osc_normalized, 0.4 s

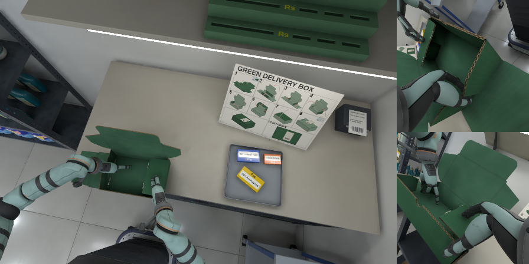R 442 -94 927, 17 34 -93, 92 27 27, 77, tips 13 -4 105, 18 83 105, 4 88 104. L 510 125 875, 27 31 -91, -11 95 29, 35, tips 14 -32 105, 18 -42 100, 2 -117 96. Base. Camera 384 -277 1861, 34 6 -94, 19 -98 1

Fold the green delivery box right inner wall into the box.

[0.012, -0.020, 0.021, 0.134, -0.182, -0.028, 0.41, 0.007, 0.167, -0.011, -0.003, -0.140, -0.011, 0.005, -0.091, -0.002, 0.001, 0.001, -0.025, -0.072, 0.000, 0.001, 0.52, 0.000, 0.000, 0.000, 0.000, 0.000, 0.000, 0.000, 0.000, 0.000, 0.000, 0.000, 0.000]
